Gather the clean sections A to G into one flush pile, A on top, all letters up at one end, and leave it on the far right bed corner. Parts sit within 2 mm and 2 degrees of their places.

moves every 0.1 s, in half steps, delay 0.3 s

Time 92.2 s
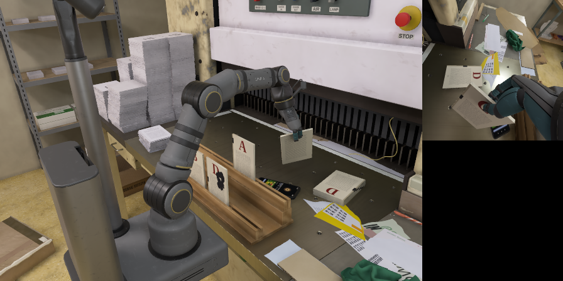C525 R567624512526583549507549413003t513531604i517546605m503546605e490570461

R577530452539554504500
R569528458537548502500
R561526461534544501500
R551520468530536499500
R540516475523528499500
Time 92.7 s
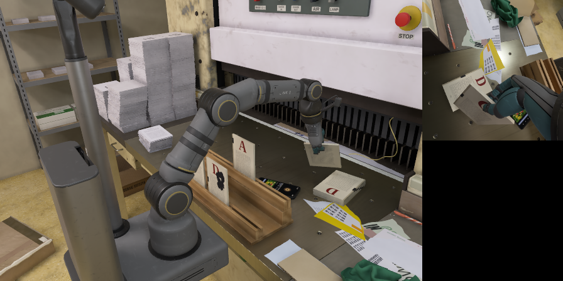C525 R585631502543570556472570434003t513531604i517546605m503546605e500575457

R525510483515518499500
R513504492
hold
hold
R501498498502500501500
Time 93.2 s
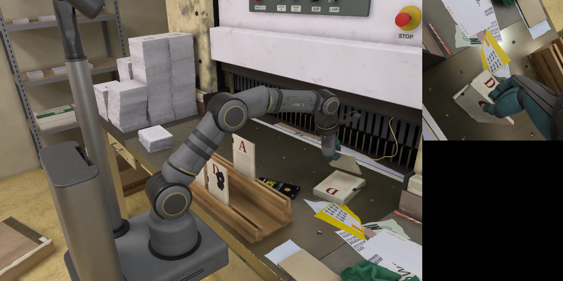C525 R595635496557560557459580457003t513531604i517546605m503546605e505577454

hold
hold
hold
hold
hold
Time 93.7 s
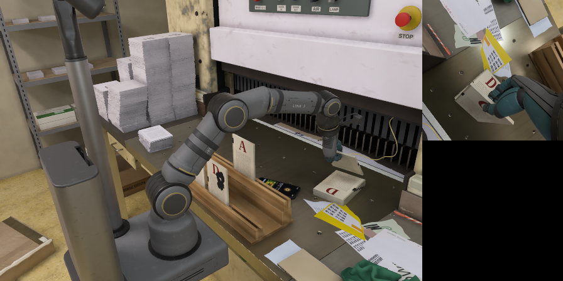C525 R596635495558559557458581459003t513531605i517546605m503546605e505577454

R498500499
R497500501
hold
hold
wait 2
R500510500498504499500
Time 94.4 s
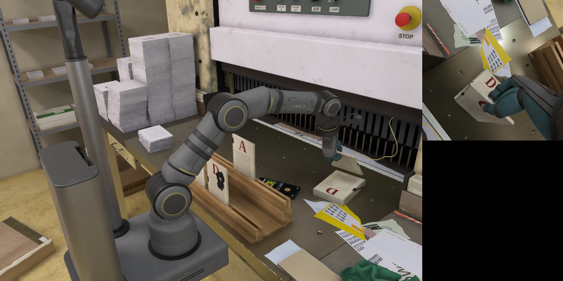C525 R595635496558559557458581459003t513531605i517546605m503546605e505577454

R501520503497508497500
R501528504497510497500
R501526504497510497500
R501522503t501509497i500497499
R501520498
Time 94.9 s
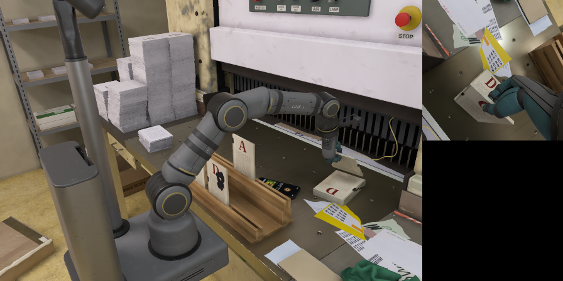C525 R595637496559559555458581459003t513531605i517546605m503546605e505577454

R497518495
R490518491499500502500
R486524485499500504500
R481530481496502505500
R480536479496502507500
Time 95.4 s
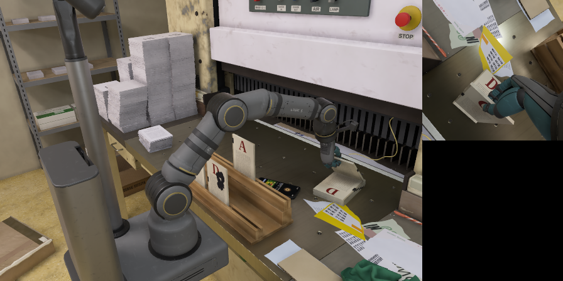C525 R595641496562559552457581460003t513531604i518546605m503546605e505578456

R480540479496502507500
R481542481497500509500
R483544482497500509500t501506498i500497499
R484544484494500511500t500502500i500499500m500499500
R486544485492500512500t500499500i500500499m500500499
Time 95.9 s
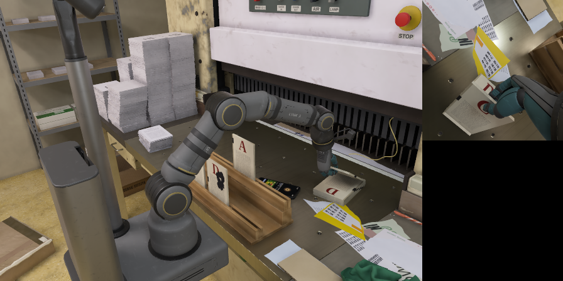C525 R592648492560562550454578458003t513532604i518546605m503547605e504576455

R489540488491500514500t500498500i500501500m500501500
R492534491489500515500t500498500i500501500m500502500
R497528495488500517500t500497500i500502500m500502500
R499524497485500518500t500494500i500506500m500506500
R501520498485498518500t500487500i500513500m500510500
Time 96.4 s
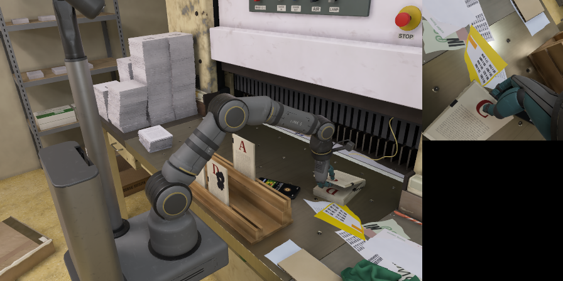C525 R589656489555569547448572455006t512530604i518548605m503549605e505578455

R502518501484498518500t500485500i499519499m500515500
R502516501486496516500t500483500i499524498m500517500
R502514501489496513500t500487500i500514499m501514500
R500512500492496510500i500505500m501510499
R500510500494498506500i501498501m501506499
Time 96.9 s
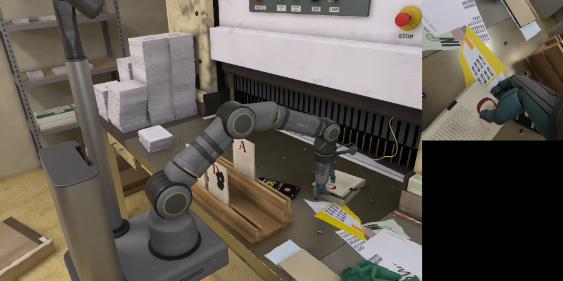C525 R588661489546579540440561448035t512516605i517565605m503562606e510585459

R500508500495498503500
R500510500497496501500m500499500
R500508500
R501508498500496500500m499497500
R497506497501498498500
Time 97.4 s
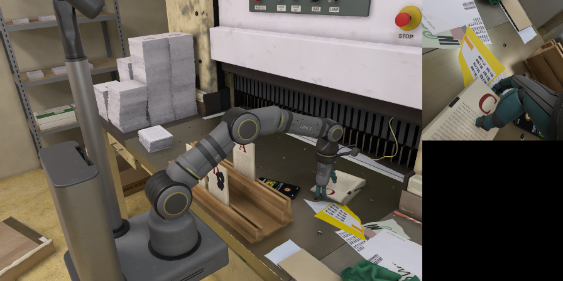C525 R588664489540584537438555444057t512506605i518573605m504576605e513590461

R494506494501498496500m500499500
R489502490504498495500
R487498487506498494500
R489496488
R494496492503500497500
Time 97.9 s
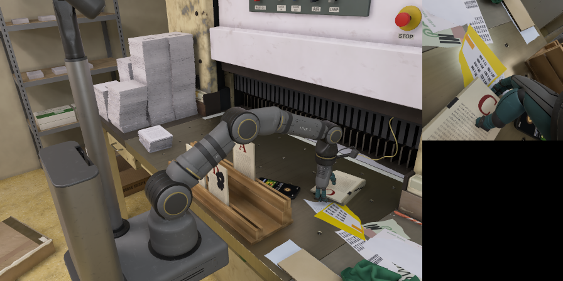C525 R588665488540583538440555443055t512505605i518573605m503573605e513590461

hold
hold
hold
R497488503500490500500
R496478507500482500500
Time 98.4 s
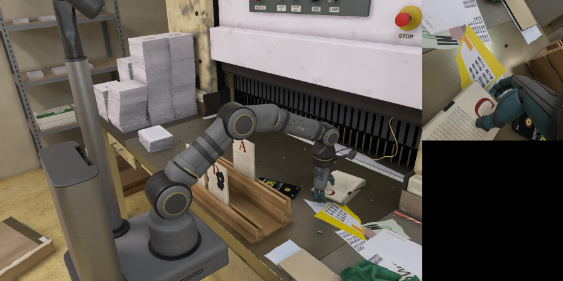C525 R586665487542581540442559444055t512505605i518573605m504573605e511585459

R499478510501478498500
R503484511503480499500
R507494511502486501500
R509498511
R511500512500496500500
R511500512
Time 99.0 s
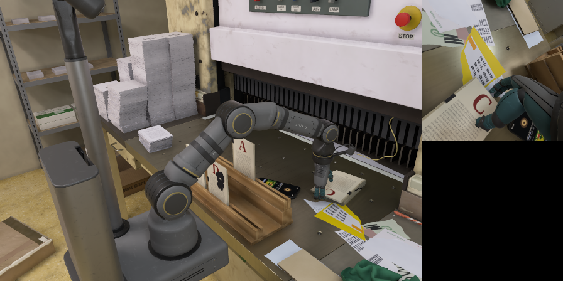C525 R586662488539581545448559439055t512505605i518573605m504573605e510584459

R511500512
R510498509
R510498509
R508500509
R508500507
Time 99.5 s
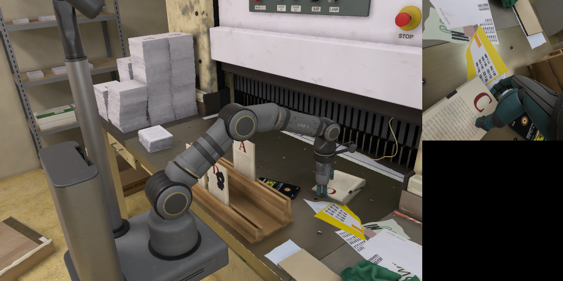C525 R587662491537581546450559437055t512505605i518573605m504573605e511587460

R506500506
hold
hold
hold
hold
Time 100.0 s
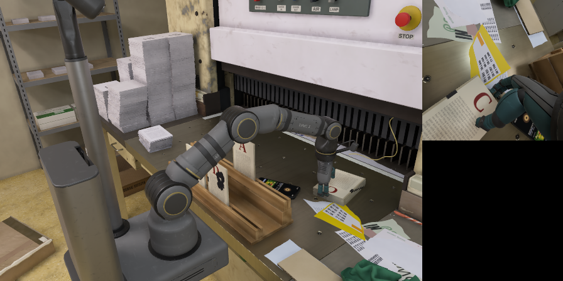C525 R589662493537581546450559437055t512505605i518573605m504573605e513589460

R497494495
R492488493i499500500
R482472492495494496500
R470458496489486494500t501502500i500497500m500497500
R456442500484476491500t501508500i500491500m500492500
R446432505479468487500t500512500i500488500m500488500
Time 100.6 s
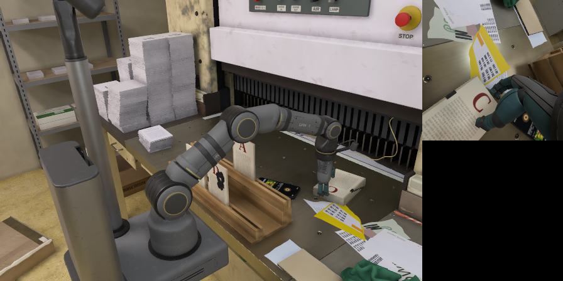C525 R589661492537581546450559437055t512505605i518573605m504573605e512588460

R434426508476460484500t500511500i500488500m500488500
R426422513472454482500t500509500i500495500m500495500
R417420517469448479500t500503500i500496500m500496500
R412418517469444479500t500503500
R405416519470440477500t500503499i500496499
